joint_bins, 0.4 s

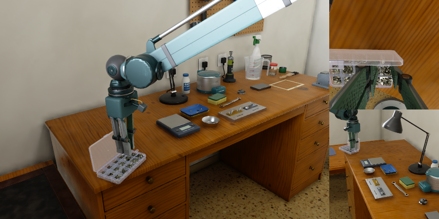R joints 12 63 120 0 91 6, 1102 -237 803, -1 0 -100, -32 -95 0, 32. Torso joints 170. Camera 783 647 1345, 17 -90 -39, -98 -18 -3

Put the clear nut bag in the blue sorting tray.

128 129 127 128 128 128 49 128
